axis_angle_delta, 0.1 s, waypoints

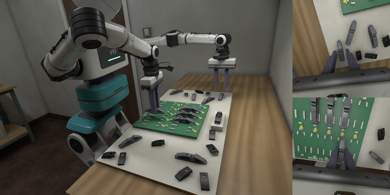R 358 -41 74, 0 -1 -100, -3 -100 1, 22. L 612 282 68, -1 -1 -100, -99 11 1, 34. Base. Camera 667 -684 426, -44 82 -37, 89 43 -12

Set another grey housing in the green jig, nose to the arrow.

right position: -0.2 0.4 -0.3; rotation: 0.54 -0.15 -0.83 0.7; gripper: 0.0
left position: 0.2 0.3 -0.3; rotation: 0.17 -0.40 0.90 1.7
base: 0.0 0.0 0.0
